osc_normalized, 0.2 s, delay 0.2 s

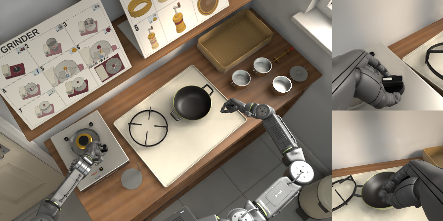R 565 -357 220, 0 77 -64, 100 0 0, 0, tips 8 38 103, 18 38 103, 5 37 58, -8 35 51, -18 34 47. L 575 227 128, 5 -49 -87, -99 -11 0, 18, tips 13 -18 104, 13 -59 105, 5 -38 53, -9 -36 47, -18 -35 43. Base. Camera 76 48 1629, 37 -10 -92, -28 -96 -1

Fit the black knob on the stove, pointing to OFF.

[0.000, 0.000, 0.000, 0.000, 0.000, 0.000, 1.00, 0.000, 0.000, 0.000, 0.000, 0.000, 0.000, 0.000, 0.000, 0.000, 0.000, 0.000, 0.000, 0.000, 0.000, 0.000, -0.096, 0.038, 0.012, -0.009, -0.003, -0.225, 0.92, -0.001, 0.017, 0.006, -0.006, -0.012, 0.007, 0.000, 0.000, 0.000, 0.000, 0.000, 0.000, 0.000, 0.000, 0.000, 0.000, 0.000, 0.000]
